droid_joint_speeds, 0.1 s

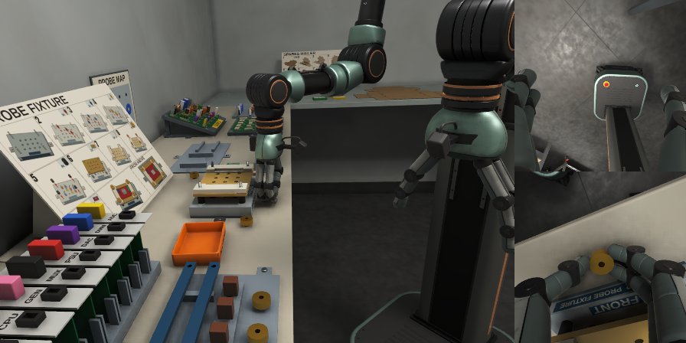R joints 10 -3 81 -3 -90 -29, 471 -214 16, 0 1 -100, 87 50 1, 17, tips 0 -18 145, 12 16 146, -12 16 145. L joints 13 -9 93 -10 -106 89, 484 183 114, 0 0 -100, 0 -100 0, 126, tips 0 75 145, 12 -74 147, -12 -74 147. Torso joints 880. Base. Camera 941 367 348, -56 -75 -35, -79 61 -5

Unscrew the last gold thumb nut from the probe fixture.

[-0.01, 0.00, 0.03, 0.00, -0.02, 0.00, 0.81, 0.000, -0.040, -0.001, 0.000, 0.043, 0.001, 0.000, 0.035, 0.000, 0.00, 0.00, 0.01, 0.00, 0.00, 0.00, 0.00, 0.000, 0.000, 0.000, 0.000, 0.000, 0.000, 0.000, 0.000, 0.000, 0.000, 0.000, 0.000, 0.00]
